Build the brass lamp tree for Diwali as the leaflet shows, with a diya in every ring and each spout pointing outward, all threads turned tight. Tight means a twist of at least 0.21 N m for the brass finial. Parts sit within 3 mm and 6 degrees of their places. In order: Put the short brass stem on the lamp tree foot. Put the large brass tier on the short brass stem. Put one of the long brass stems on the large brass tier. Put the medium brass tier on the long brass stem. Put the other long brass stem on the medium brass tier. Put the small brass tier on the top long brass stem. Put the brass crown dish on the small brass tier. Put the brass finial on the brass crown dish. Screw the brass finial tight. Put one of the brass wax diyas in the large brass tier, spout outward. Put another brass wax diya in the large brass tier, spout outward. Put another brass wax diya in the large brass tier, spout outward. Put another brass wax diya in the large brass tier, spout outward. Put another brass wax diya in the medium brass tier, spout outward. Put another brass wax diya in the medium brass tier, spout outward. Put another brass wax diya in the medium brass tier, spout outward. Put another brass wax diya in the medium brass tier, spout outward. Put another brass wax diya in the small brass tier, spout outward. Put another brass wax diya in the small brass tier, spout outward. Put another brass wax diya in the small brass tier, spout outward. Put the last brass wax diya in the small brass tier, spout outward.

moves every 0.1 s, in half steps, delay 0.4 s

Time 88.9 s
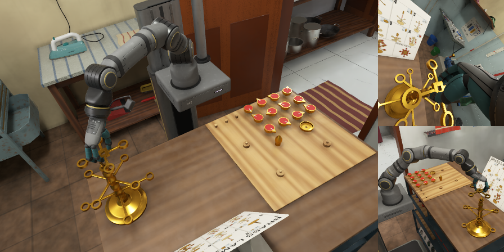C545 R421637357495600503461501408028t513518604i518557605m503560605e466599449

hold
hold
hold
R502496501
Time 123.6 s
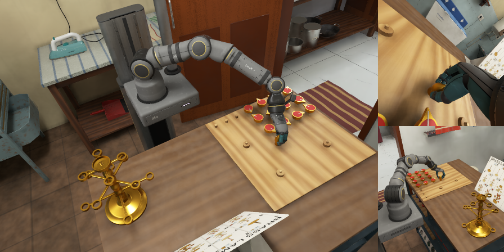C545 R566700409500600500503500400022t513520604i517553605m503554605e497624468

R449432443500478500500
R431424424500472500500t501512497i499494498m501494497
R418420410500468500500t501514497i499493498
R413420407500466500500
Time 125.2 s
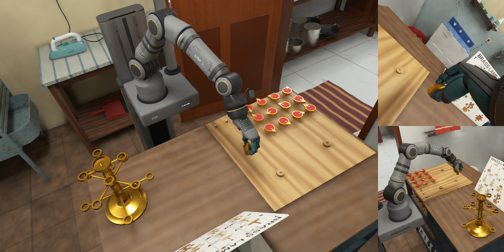C545 R528665374500600500540500408020t513520605i517552605m504554605e465590452

R375434440500486500500
R373436444500484500500
R368442452500482500500
R365446458500480500500
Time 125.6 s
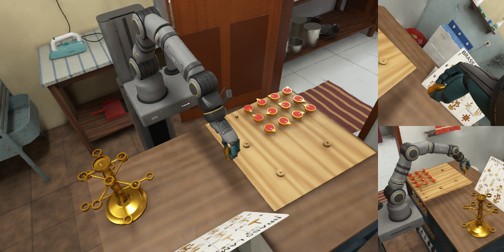C545 R511654363500600500546500411020t513520605i517552605m504554605e454586449

R360450466500478500500
R358456474500476500500
R355462484500474500500
R353470495500472500500
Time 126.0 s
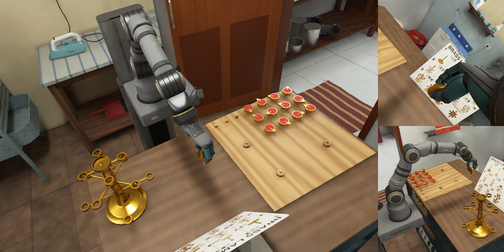C545 R490643353500600500554500416020t513520605i517552605m504554605e445586446

R350478504499470502500
R351484514500468500500t500514496i500493498m500493497
R351488519500468500500
R353490524500468500500
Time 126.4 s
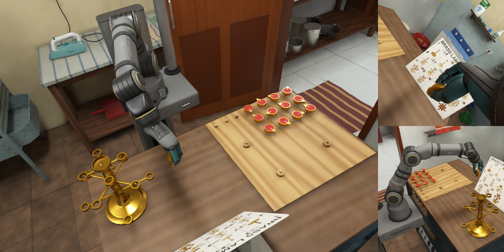C545 R471636349500600500562500422020t513520605i517552605m504554605e437586444

R354494525502468501500
R361498526502468501500
R381508522502472501500
R408518516500478500500
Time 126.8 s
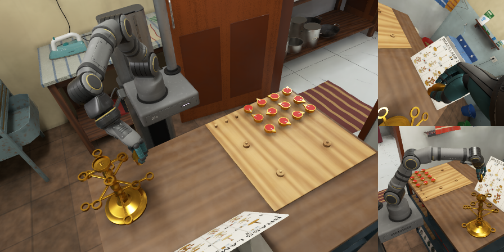C545 R448633350500600500574500433020t513520604i518552605m503554605e428587443

R444518509
hold
hold
hold
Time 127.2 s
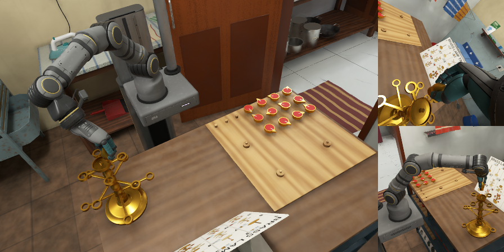C545 R424632354500600500585500448020t513520604i518552605m503554605e420591440

hold
R499504502
R498510503
R498516503
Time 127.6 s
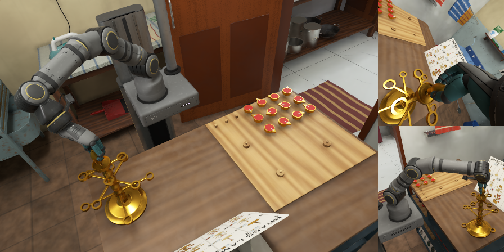C545 R417635355500600500588500453020t513520604i518552605m503554605e416593439

R499518502
R502518501
R500516500
R500512500
hold
